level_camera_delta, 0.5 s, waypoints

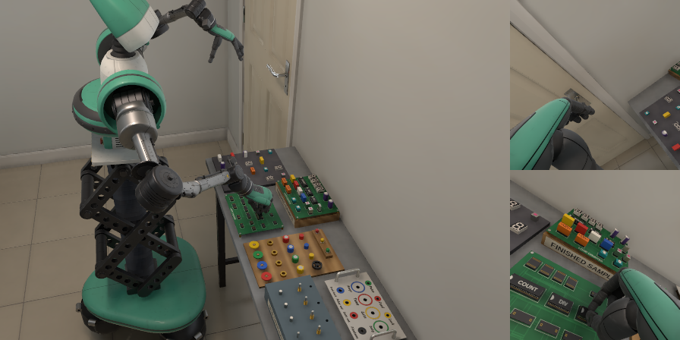R 44 1089 1256, 0 100 10, 98 -1 19, 0, tips 15 39 122, 17 52 123, 7 45 63, -10 43 56, -22 42 51. L -94 729 1718, 0 100 0, -96 0 -27, 96, tips 15 12 123, 21 -106 124, 4 -106 125, -13 -107 122, -28 -104 102. Base. Camera 1119, 1 59 81, 100 -2 0

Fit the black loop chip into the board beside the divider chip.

R500506499501502500500t502512495i502488495m500500500r500500500l500500500 L500500500 B500500500
